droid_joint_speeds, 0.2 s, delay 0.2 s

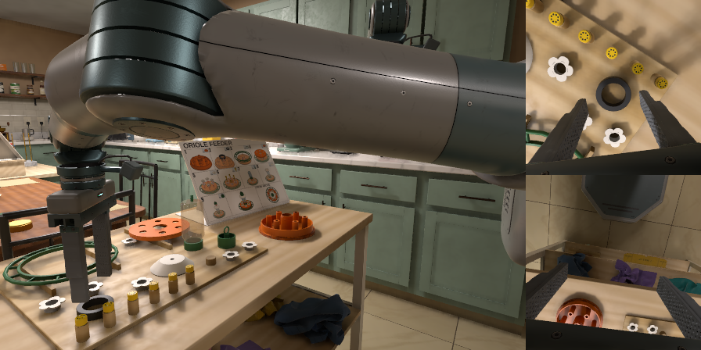R joints 114 18 -73 123 -57 96 -70, 362 -22 1108, 0 0 -100, 0 100 0, 128. L joints 105 49 -115 72 -77 80 -122, 697 461 884, 0 0 -100, -62 79 0, 74. Torso joints 619. Base. Camera 167 704 1154, 57 -80 -17, -82 -58 0

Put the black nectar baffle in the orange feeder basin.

[0.00, 0.00, 0.00, 0.00, 0.00, 0.00, 0.00, 0.00, -0.13, 0.00, 0.00, 0.00, -0.04, -0.13, 0.01, 0.42, 0.000, 0.000, 0.000, 0.00]
